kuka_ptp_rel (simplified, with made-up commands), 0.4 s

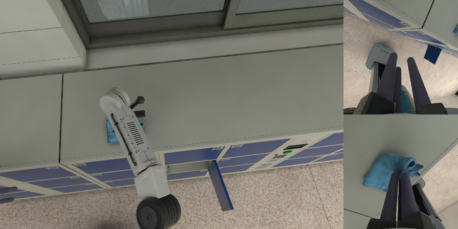R joints 128 24 55 66 -21 -113 60, 713 -212 1085, 1 -11 -99, 13 -99 11, 10. L joints 134 71 91 131 -21 -112 -32, 401 198 1143, 24 -24 -94, 66 -67 34, 30. Torso joints 654. Camera 343 -408 2153, 37 3 -93, 6 -100 0

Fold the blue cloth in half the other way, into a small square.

R: PTP_REL {A1 2.05, A2 -9.54, A3 -4.63, A4 1.39, A5 -3.12, A6 -3.75, A7 7.21}
R: GRIP(5.2)
L: PTP_REL {A1 0.00, A2 0.06, A3 0.00, A4 0.04, A5 0.00, A6 0.00, A7 -0.01}
